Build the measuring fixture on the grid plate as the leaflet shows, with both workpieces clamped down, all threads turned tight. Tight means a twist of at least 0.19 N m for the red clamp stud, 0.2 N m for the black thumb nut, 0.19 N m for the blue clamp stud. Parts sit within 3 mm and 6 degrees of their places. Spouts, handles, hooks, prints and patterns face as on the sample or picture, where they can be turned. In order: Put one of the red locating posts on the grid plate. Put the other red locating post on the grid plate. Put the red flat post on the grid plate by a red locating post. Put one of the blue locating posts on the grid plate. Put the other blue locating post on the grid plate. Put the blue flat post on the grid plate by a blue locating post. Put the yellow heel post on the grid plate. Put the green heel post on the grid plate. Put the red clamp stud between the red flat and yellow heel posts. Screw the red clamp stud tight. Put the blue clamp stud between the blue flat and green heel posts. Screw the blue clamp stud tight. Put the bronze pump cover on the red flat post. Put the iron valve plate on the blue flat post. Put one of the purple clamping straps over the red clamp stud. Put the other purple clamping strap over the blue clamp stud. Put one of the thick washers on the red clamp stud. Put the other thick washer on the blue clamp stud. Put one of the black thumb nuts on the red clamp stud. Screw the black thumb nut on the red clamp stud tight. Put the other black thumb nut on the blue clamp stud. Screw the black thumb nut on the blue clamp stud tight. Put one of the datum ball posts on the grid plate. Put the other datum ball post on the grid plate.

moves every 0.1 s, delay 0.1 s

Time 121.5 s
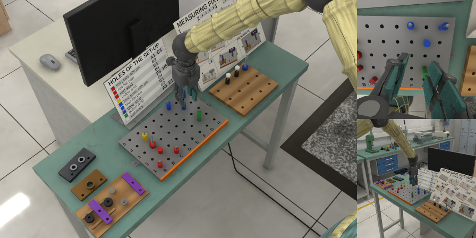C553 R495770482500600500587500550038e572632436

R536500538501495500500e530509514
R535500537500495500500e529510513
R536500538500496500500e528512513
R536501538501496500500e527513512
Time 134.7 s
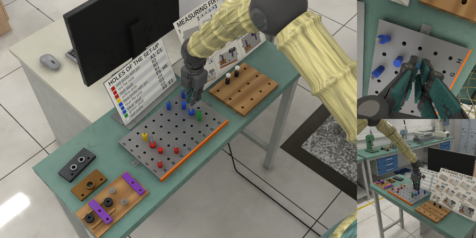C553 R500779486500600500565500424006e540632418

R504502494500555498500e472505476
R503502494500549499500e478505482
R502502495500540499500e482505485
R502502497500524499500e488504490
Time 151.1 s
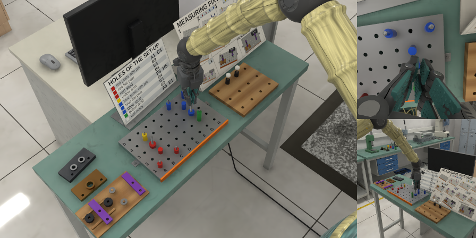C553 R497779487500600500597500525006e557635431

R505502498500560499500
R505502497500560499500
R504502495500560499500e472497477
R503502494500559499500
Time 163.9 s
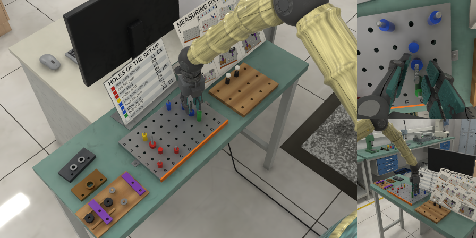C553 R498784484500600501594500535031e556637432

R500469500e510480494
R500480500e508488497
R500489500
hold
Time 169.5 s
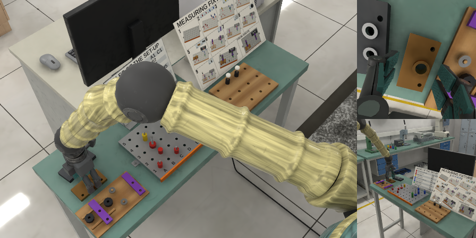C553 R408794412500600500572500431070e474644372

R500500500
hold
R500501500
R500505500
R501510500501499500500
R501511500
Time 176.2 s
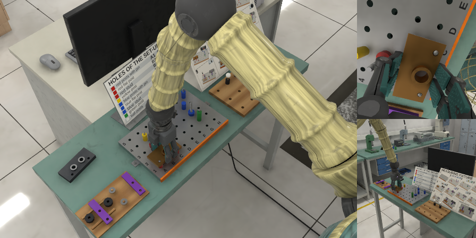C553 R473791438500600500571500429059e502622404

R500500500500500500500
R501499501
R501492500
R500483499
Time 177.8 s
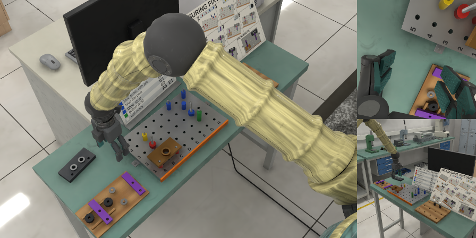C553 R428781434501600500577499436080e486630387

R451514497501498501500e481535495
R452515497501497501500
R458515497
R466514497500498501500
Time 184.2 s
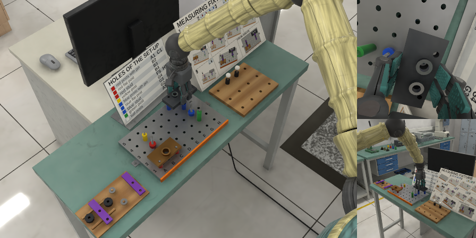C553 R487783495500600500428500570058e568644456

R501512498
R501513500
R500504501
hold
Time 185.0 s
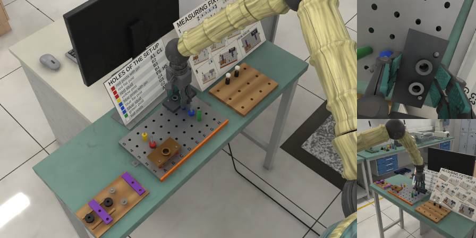C553 R487788495501600500429500570058e566648457

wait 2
R501498499
R501499499500500500510
R500499499500500500508
R500499499
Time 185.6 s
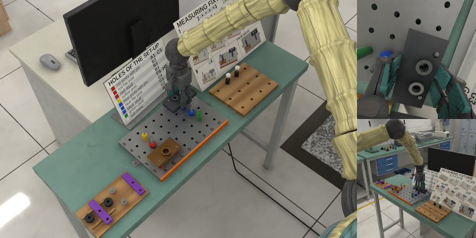C553 R487788495501600500429500570059e566648457

hold
R499498499
R499491499
R499482497500499500500
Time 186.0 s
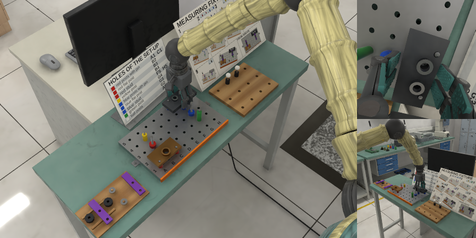C553 R487788495501600500429500570066e566648457

R496471491500496500500
R492465483500492500500
R486471469500485500500e504482494
R480481457500478500500e497487494
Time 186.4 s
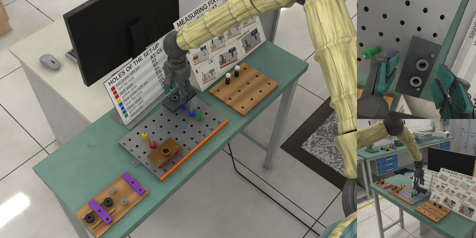C553 R485777491500600500425500566066e569641455

R478491453500475500500e489490493
R477496451500474500469e484493493
R477500450500475500500e481496494
R477502449499475500500e480499495
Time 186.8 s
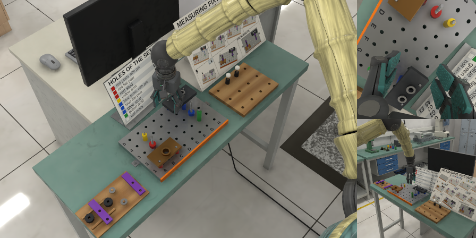C553 R476772472500600501406500535063e565636452

R477504450499474500500e476500494
R477506451500474500500e474501493
R476507450500474500500e472503492
R476508450499475500500
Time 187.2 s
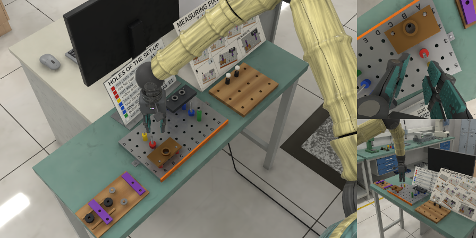C553 R465774450501600501400501496035e554635449

R477509451499475500500
R477510452499475501500
R478514452499476501500e468510489
R480518454500477500500e467513489
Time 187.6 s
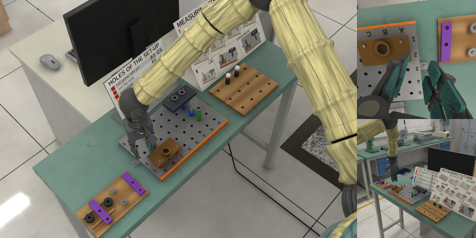C553 R455778429501600500409501458035e540637444

R484524464500481500500
R488528475499487501500
R494525488499493501500
R499517496
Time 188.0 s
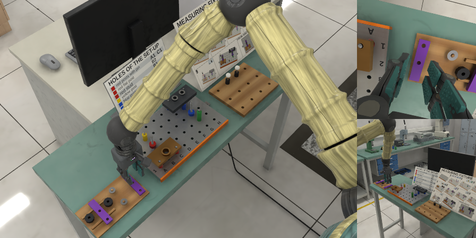C553 R447788413501600500425501434035e526644439

R500509499
hold
hold
hold
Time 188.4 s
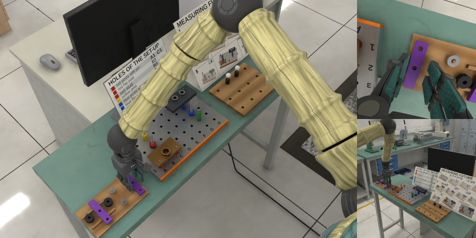C553 R447793412501600500426501432035e523647439

hold
R501499501
R501502502
R501508502501500500500
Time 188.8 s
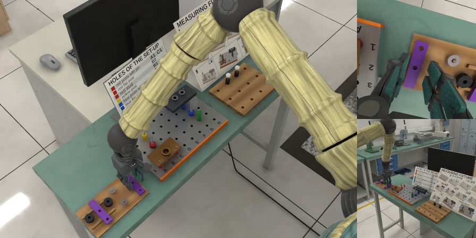C553 R447793412501600500426500432035e523647439

R501511502
R500509501
R500507500
R501506500
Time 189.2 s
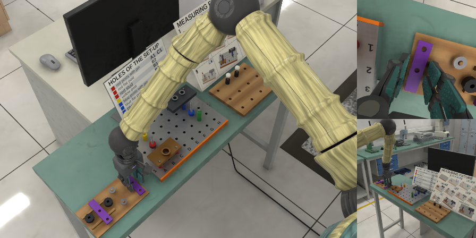C553 R447797413501600501426501432035e521648439

R501504499500500500465
R500501499
R499500499
hold
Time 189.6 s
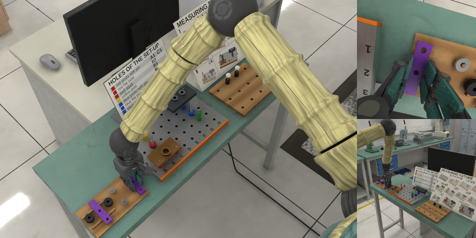C553 R447799413501600501426501432023e520649438

R500495499e504500503
R500488500
R502481504500509500500
R504476509500524499500
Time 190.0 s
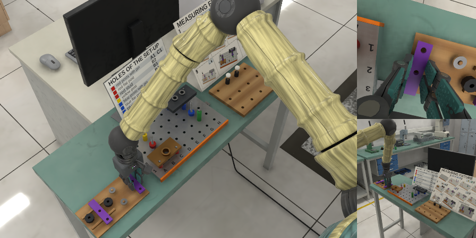C553 R447795413501600501425501434023e522649439

R506476514500537499500
R507480517500544500500e511479497
R508485519500546500500
R508487519500547499500
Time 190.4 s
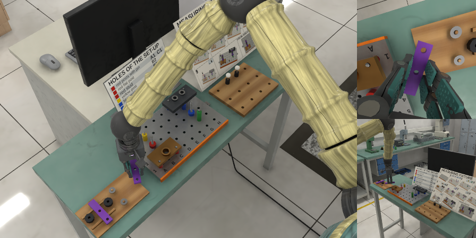C553 R450786420500600500401500486023e527639438

R508487519500548499500
R508488519501548499500e503481491
R508488519501547499500e501482490
R508489520501548500500e499481487
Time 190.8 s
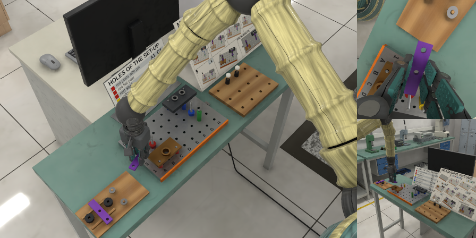C553 R454781428501600501417501555023e529631435

R508490519500547500500e498482486
R508490519500547500500e497483486
R508491519501547499500e495484485
R507491518501547499500
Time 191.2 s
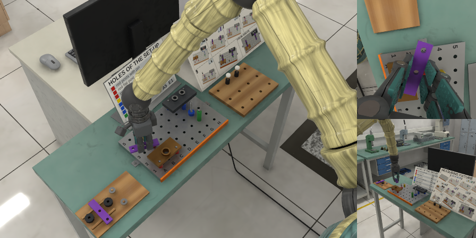C553 R457776437501600500475500597023e528623429

R507493518501547500500
R508494519500548500500
R508499518500544500500
R506505515501537499500
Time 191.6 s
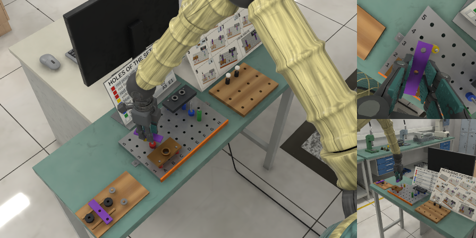C553 R461773446501600500545499589023e525617423

R504511510501526499500
R501513504500511500500
R501510501
hold
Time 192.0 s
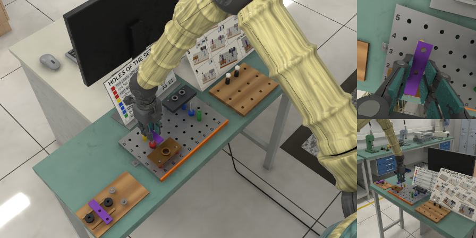C553 R462778449501600500571499571023e520619420

hold
R500499498
hold
hold
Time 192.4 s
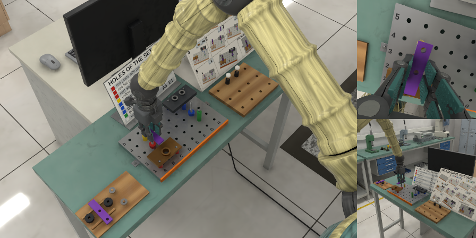C553 R462779449501600501570499571023e520620420

hold
R501500501
hold
hold
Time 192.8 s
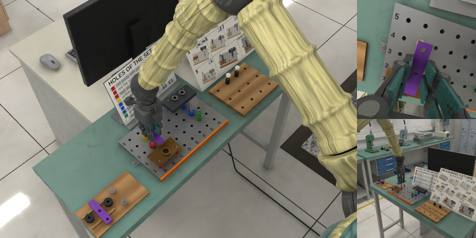C553 R463779450501600500570499571023e520620420

hold
R499501499500501500500
R498504499
R499506499
R499507499
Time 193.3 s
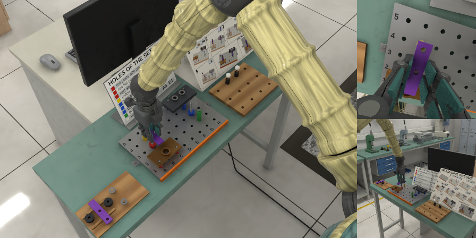C553 R462780449501600500571499571023e519621420

R500509499501500501500
R501512500
R501514500
R501513500e498511507
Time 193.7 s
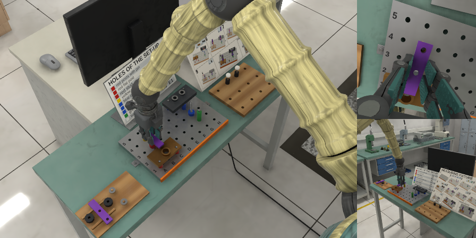C553 R462785449500600501571499571023e517623421

R500508500e500507506
Re500503502
hold
hold
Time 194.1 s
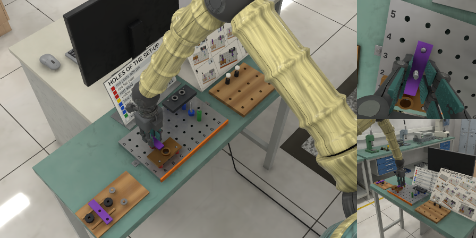C553 R462787449500600501571499571023e516626423

R500501500
R500500500499500500510
R500499500500500500509
R500499500500500500500
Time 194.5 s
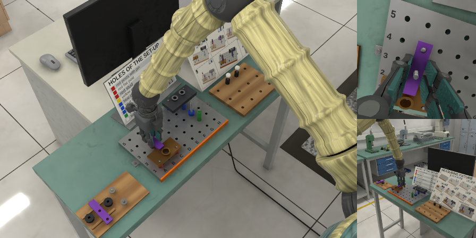C553 R462787449500600501571499571032e517626423

R500499499
R500498499
R500492499
R499485498
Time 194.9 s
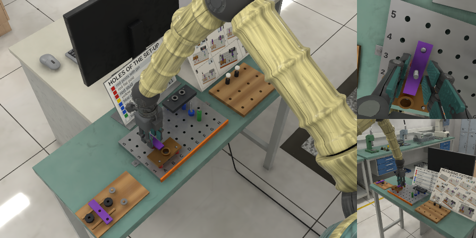C553 R462787449500600501571499571032e517626423

R496479491
R492477482
R487483469
R482491459
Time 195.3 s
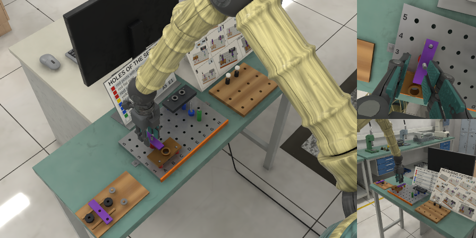C553 R460778444500600501571499571032e518620419

R480497454
R479501454500500500503
R479503454
R480504453
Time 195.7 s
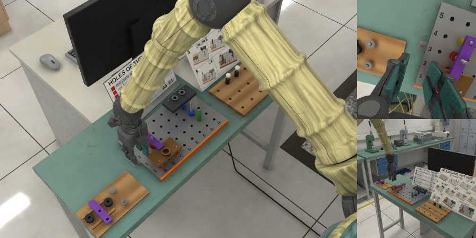C553 R451777424500600501571499571035e509616406

R480505453
R479506453
R478507454
R479509454e479507473
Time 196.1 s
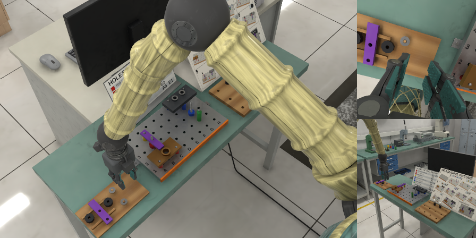C553 R441780404500600501571499571035e498616391

R480511455
R481512457
R484515464
R488518472
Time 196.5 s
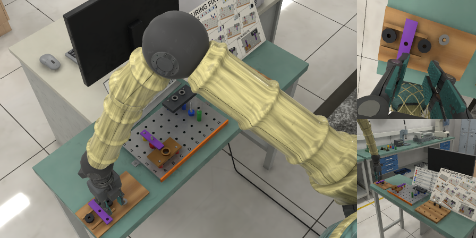C553 R432785385500600501571499571035e488620378

R494517485
R498514495
R500508500
hold
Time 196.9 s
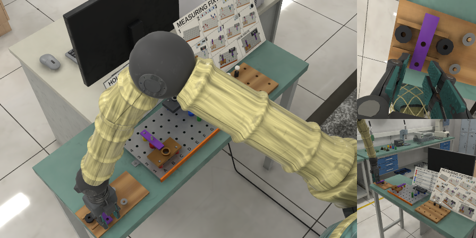C553 R430792379500600501571499571035e482626372

hold
hold
R500505500
R499510500499501500500
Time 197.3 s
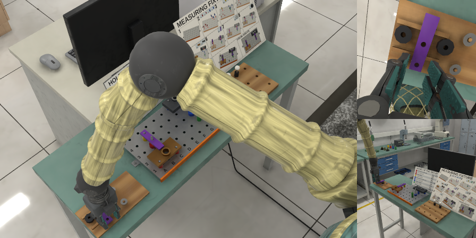C553 R430792379500600501571499571035e482626373

R499509501
R500505501
R501503500
R501502499
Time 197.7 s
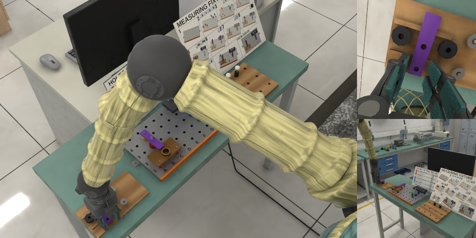C553 R429796379500600500571500570035e481629374

hold
hold
R500500500500500499465
hold
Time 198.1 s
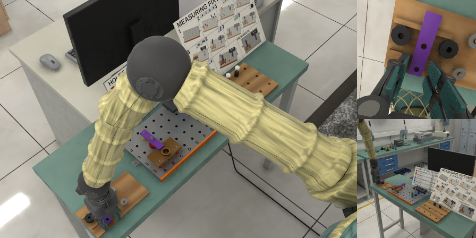C553 R430796379500600500571500570035e481630374

R500500499
hold
R500497500
R500492500
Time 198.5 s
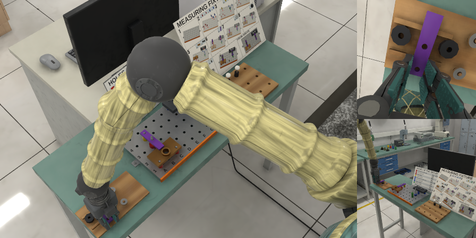C553 R430796379501600500571499570023e481630374

R505488506
R512486516
R520486526
R527487534
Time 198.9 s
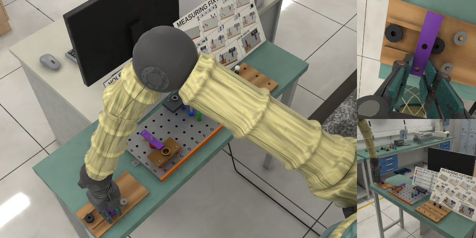C553 R433791384501600500571499570023e484626376

R530487538
R530488539
R530488540501499500500
R531489539e527488529
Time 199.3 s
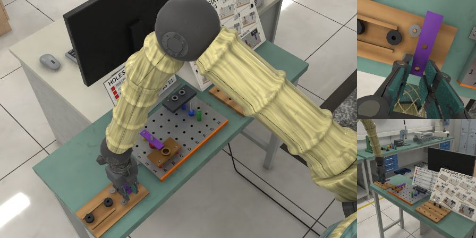C553 R446786401501600500571500570023e494619388

R530489539
R531489540
R531489540
R530490539
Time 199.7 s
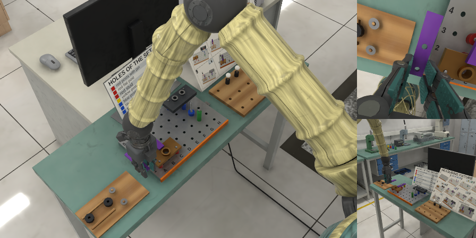C553 R460781418500600500571500571023e506614401

R530489540
R531490539
R531490539
R530490539
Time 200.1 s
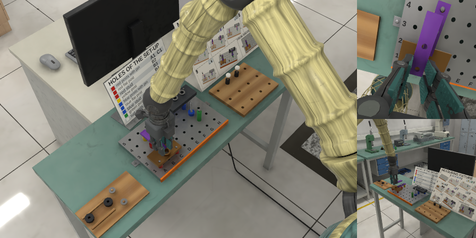C553 R474776436500600500571500571023e520611413

R530490539
R530491538e534498522
R530491539e536499522
R530492540
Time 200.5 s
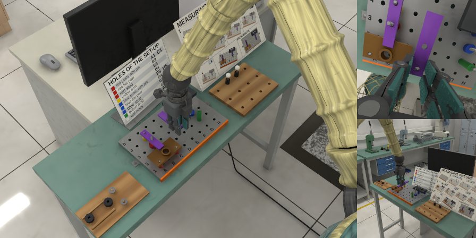C553 R488772453501600500571500571023e536610423

R529493540
R531495539
R527499534
R520504525
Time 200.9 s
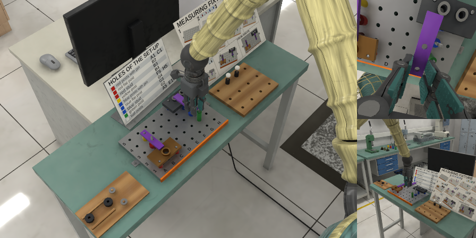C553 R501770471500600500571500571023e552610432

R512508516
R505512506
R501510501
R500504499
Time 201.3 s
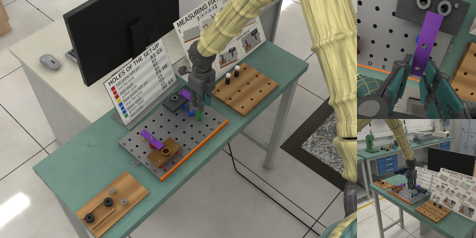C553 R506774477501600500571499571023e556614437

hold
hold
hold
R499499499
R498499499
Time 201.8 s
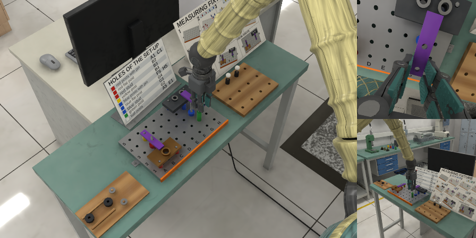C553 R506775477501600500571499571023e555615437

hold
hold
hold
R499501499
R498504499501500501500
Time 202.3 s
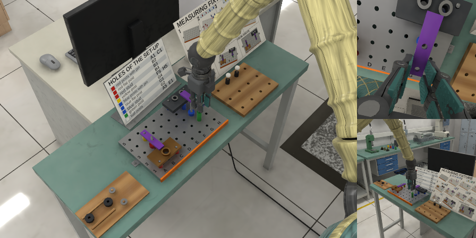C553 R506775477501600500571499571023e555615437

R498505499
R500507499
R500510499
R500514499
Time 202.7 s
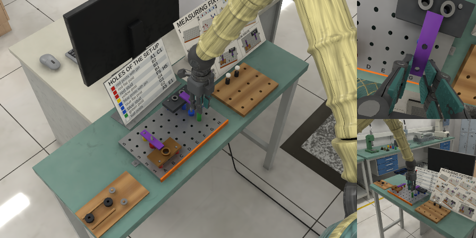C553 R505777477500600501571499570023e553616437

R499515500e497512507
R500513500
R500507499
hold
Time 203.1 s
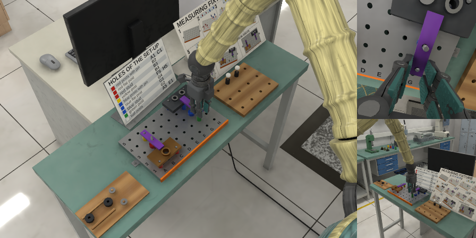C553 R505783477500600501571499570023e552621440

hold
hold
R500501499
R500499499500499500510
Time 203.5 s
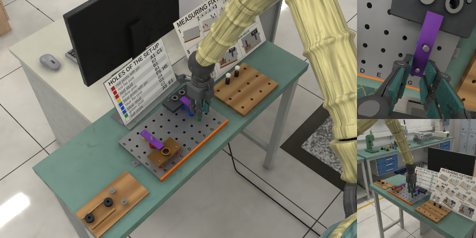C553 R505783477500600501571499570023e551621440

R500499499500499500509
R500499499500500500500
hold
R501498500
